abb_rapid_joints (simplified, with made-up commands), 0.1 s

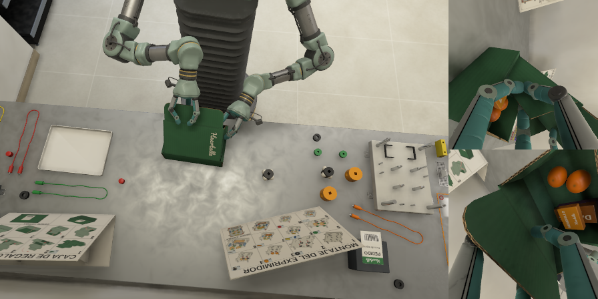R joints 63 19 -72 115 64 -125 -1, 573 -34 225, 75 1 -66, -35 86 -38, 28, tips 0 -23 147, 19 11 146, -19 10 146. L joints 32 41 -67 111 -13 -49 -55, 570 117 120, 90 -35 -26, 41 46 79, 1, tips 0 6 145, 7 -3 142, -10 -6 147. Torso joints 496. Base. Camera 950 150 1149, -30 -3 -95, -16 99 2
T_ROB_R: MoveAbsJ [62.9,18.5,-72.0,115.4,63.9,-125.5,-0.5], v10, fine, tool0;
T_ROB_R: g_MoveTo 28.1;
T_ROB_R: Set_thumb [0.0,-22.8,146.7];
T_ROB_R: Set_index [19.2,11.0,146.2];
T_ROB_R: Set_middle [-18.6,10.4,146.3];
T_ROB_L: MoveAbsJ [32.2,40.8,-66.9,111.4,-12.5,-49.5,-54.6], v10, fine, tool0;
T_ROB_L: g_MoveTo 0.6;
T_ROB_L: Set_thumb [0.0,6.5,145.1];
T_ROB_L: Set_index [6.7,-2.8,142.4];
T_ROB_L: Set_middle [-9.7,-5.6,147.3];
Set_torso [495.6];
Set_base [0.0,0.0,0.0];

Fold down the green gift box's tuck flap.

T_ROB_R: MoveAbsJ [60.4,19.4,-75.2,117.3,51.9,-122.0,-0.8], v150, fine, tool0;
T_ROB_R: g_MoveTo 18.9;
T_ROB_R: Set_thumb [0.0,-19.3,145.7];
T_ROB_R: Set_index [15.8,9.0,145.5];
T_ROB_R: Set_middle [-14.5,8.5,145.7];
T_ROB_L: MoveAbsJ [32.2,40.9,-67.0,111.1,-12.5,-49.3,-54.7], v20, fine, tool0;
T_ROB_L: g_MoveTo 0.0;
T_ROB_L: Set_thumb [-1.0,-4.7,139.2];
T_ROB_L: Set_index [-2.1,1.1,136.9];
T_ROB_L: Set_middle [8.7,5.1,135.4];
Set_base [0.1,-0.1,0.0];
